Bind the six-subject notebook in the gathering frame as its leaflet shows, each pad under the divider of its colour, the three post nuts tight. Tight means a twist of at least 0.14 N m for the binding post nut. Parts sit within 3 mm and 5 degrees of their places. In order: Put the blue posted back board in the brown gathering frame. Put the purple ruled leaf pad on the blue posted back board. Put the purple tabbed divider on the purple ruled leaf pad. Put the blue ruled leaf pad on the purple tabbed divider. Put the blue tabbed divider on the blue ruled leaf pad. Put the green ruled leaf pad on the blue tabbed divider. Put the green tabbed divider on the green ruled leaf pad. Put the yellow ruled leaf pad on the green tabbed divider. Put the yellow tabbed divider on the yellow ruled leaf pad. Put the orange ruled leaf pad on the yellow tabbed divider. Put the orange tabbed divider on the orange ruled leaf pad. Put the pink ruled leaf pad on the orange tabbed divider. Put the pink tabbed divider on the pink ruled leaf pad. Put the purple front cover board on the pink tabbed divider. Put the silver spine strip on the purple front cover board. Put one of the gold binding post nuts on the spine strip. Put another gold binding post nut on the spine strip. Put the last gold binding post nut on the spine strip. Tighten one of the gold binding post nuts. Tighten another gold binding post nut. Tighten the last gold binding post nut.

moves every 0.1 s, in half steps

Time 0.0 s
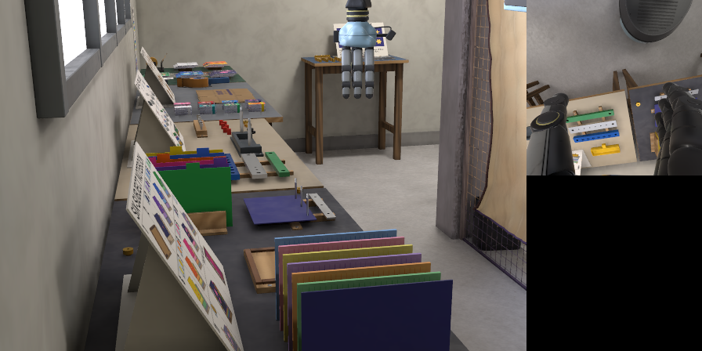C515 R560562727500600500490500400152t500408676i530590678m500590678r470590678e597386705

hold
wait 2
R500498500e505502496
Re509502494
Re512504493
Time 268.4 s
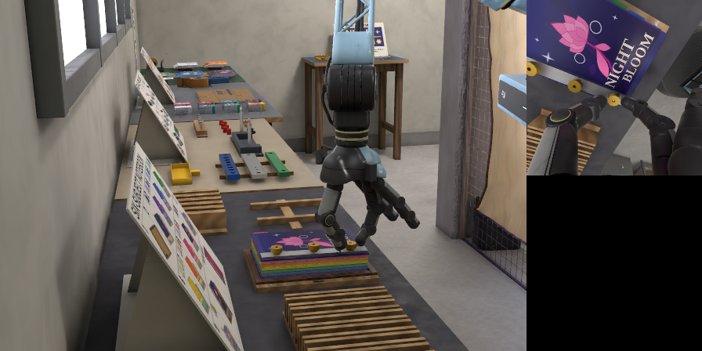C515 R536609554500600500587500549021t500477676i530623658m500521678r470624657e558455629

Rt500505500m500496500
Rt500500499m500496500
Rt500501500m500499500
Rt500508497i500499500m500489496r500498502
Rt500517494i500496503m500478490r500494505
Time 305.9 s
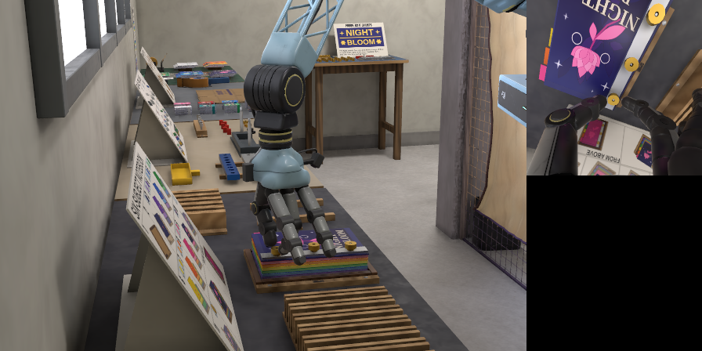C515 R501608549500600500557500418024t500475676i530624657m500523678r470624657e557460612

R499504502498398499500
R499504502500400500500
R500504500500402500500
R501504498500412500500
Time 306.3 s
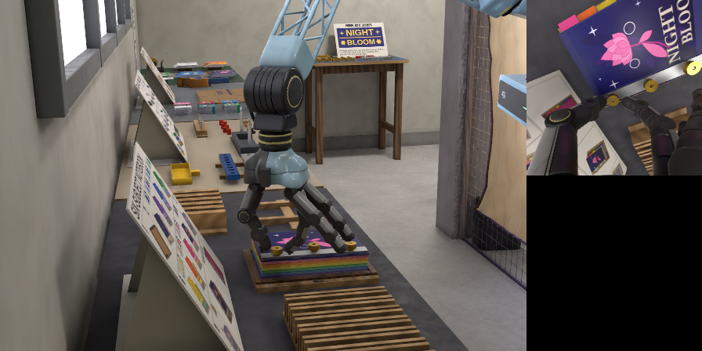C515 R501609549500600500597500476024t500475676i530624657m500523678r470624657e553465621

R499504502499446502500
R500502500500480500500
R500498500500498500500
hold
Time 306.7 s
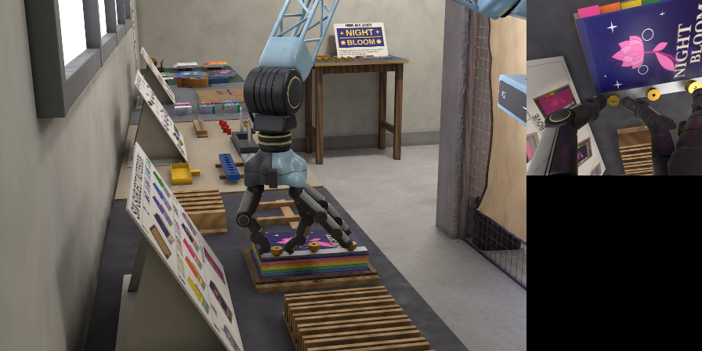C515 R501609549500600500600500492024t500475676i530624657m500523678r470624657e551468623

Rt500502500m500499500
Rt500505500m500496500
Rt500505500
Rt500505500m500496500
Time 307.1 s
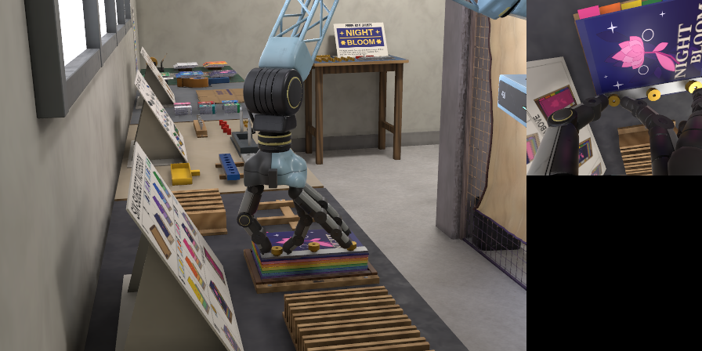C515 R501609549500600500600500491019t500478676i530624657m500520678r470624657e551467623

Rt500500499m500496500
Rt500501500m500499500
Rt500510496i500498502m500487495r500497503
Rt500518493i500495504m500476489r500493506
Rt500523490i500493506m500469484r500493506
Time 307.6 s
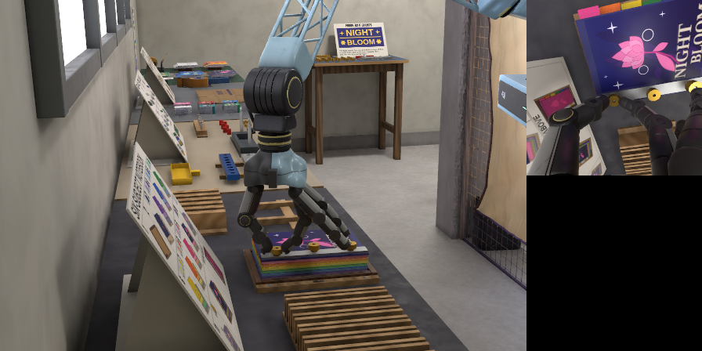C515 R501609549500600500600500491013t500480675i530621659m500517677r470620661e551467623

R503500499i500492506m500470485r500492506
R503500499i500492506m500471486r500492506
Rt500511495i500492506m500480490r500492506
Rt500512495i500492505m500479490r500492505
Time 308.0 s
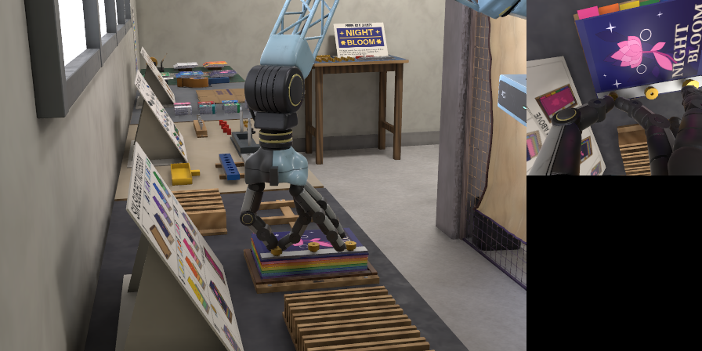C515 R501608549500600500600500491000t500488673i530612667m500510675r470611668e552467623

Rt500513494i500492505m500478489r500492505
R500508500i500492505m500477488r500494504
Ri500492504r500493504
R500504500i500492504r500495503
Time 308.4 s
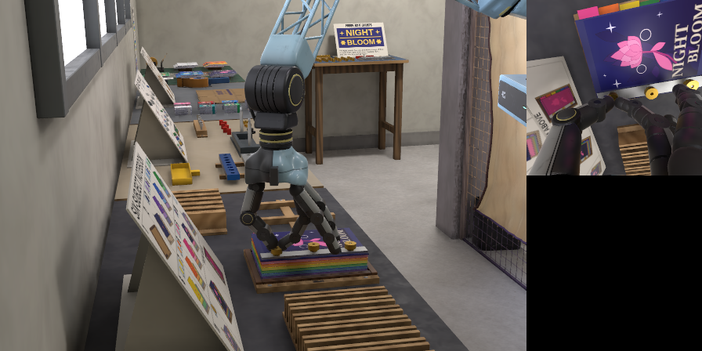C515 R501608549500600500600500491000t500488673i530602672m500510675r470602673e552467623

R500502500500504500500i500493504r500497501
R500502500500516500500r500498501
R500502500498530499500i500496502r500498501e501498496
R500504500498550499500r500497501
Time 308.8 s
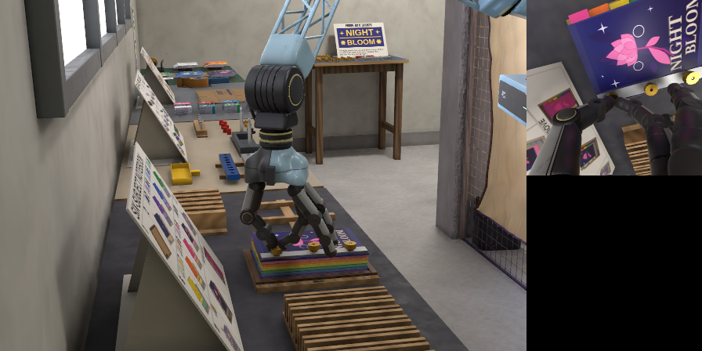C515 R501608549500600499597500477000t500488673i530596676m500510675r470599675e552466622

R500506500500568500500
R500506500501584498500
R500508500501594498500r500497501
R500508500501600498500
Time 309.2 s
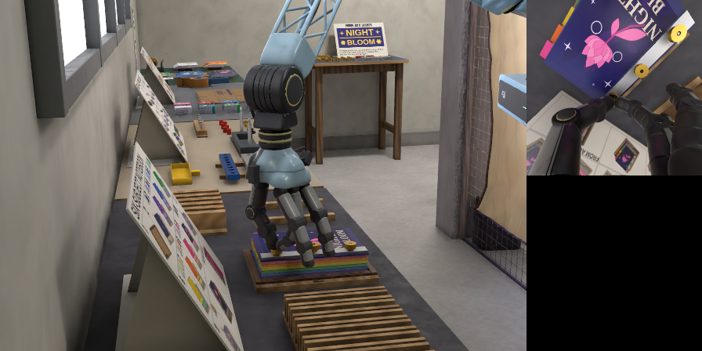C515 R501608548500600500573500432000t500488673i530595676m500510675r470597675e555462616

R500508500501604498500
R500508500501606498500
R502508501500606500500
R502508501500604500500
